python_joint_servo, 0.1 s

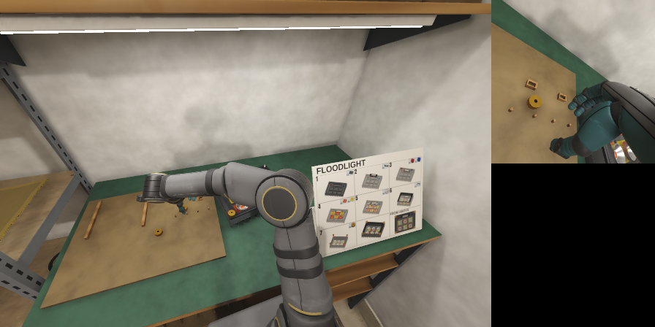R joints 13 32 61 97 -69 71 99, 497 190 95, -1 -1 -100, 87 -50 0, 47, tips 13 10 104, 18 69 105, 3 69 105. Torso joints 494. Base. Camera 22 132 619, 75 -25 -62, -31 -95 0
arm.servo_j([0.229, 0.566, 1.068, 1.690, -1.210, 1.244, 1.726])
arm.gripper.move(0.047)
arm.move_thumb(0.013, 0.010, 0.104)
arm.move_index(0.018, 0.069, 0.105)
arm.move_middle(0.003, 0.069, 0.105)
torso.move(0.494)
base.move(0.000, 0.000, 0.000)

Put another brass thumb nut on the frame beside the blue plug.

arm.servo_j([0.070, 0.678, 1.071, 1.650, -1.325, 1.173, 1.657])
arm.move_middle(0.004, 0.069, 0.105)
